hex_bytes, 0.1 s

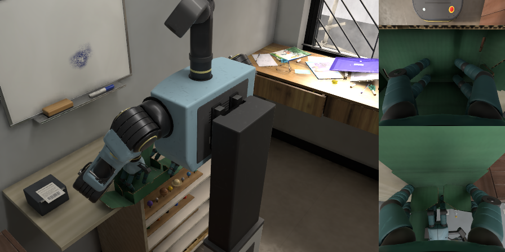R -125 986 1183, -49 68 -55, 75 0 -66, 96, tips 19 -59 130, 19 53 132, -19 64 129, -19 -70 127. L -227 997 1095, -4 100 2, -66 -1 -75, 44, tips 19 31 131, 19 -29 130, -19 -30 131, -19 31 131. Base. Camera 1865, 0 55 84, 100 0 0

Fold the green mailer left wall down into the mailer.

8008008008008008000008007E47EC8008327DB80083E7E08007D47E480080080080080080091B800800800800800800800800800800800800800800800
